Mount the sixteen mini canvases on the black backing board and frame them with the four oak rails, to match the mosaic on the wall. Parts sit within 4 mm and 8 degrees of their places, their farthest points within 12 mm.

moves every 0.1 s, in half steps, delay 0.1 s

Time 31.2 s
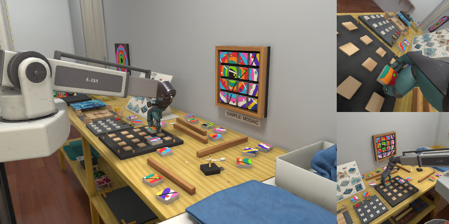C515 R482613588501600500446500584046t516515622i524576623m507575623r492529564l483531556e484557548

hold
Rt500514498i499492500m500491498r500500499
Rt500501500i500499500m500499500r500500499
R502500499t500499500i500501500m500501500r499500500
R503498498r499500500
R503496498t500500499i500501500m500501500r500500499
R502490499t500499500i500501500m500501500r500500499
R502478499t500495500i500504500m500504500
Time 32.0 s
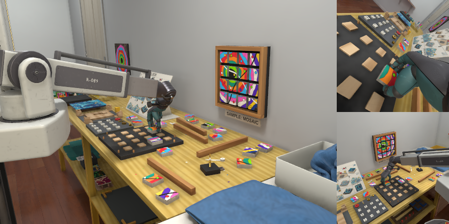C515 R482613588501600500446500584050t516513622i524578623m507578623r492529564l483531556e484557548

R500470500t499492500i500508500m500509500r500500503l500499505
R494474512505500504500i500509500m500510500r499501509l500500508
R484484526509500506500t499498500l500500508
R480496534511500509500l500502508
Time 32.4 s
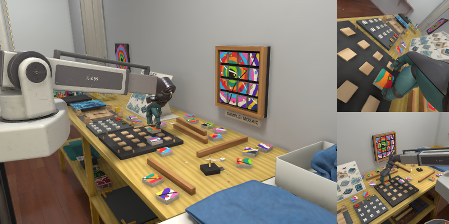C515 R481608590499600502445498584067t515505622i524587623m507587623r492529570l482530561e484553548

R480504534511500509500r500501503
R488508521r500501503l500502505
R496512508504500502500r500501503l500501504
R502518499r500501503
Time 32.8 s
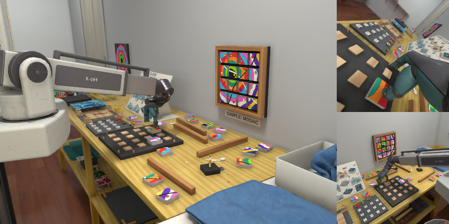C515 R477609596495600508446490583067t515506622i524588623m507589623r491530576l482532568e483556552

R503520498
R502524499l500501501
R502528499
R502528499
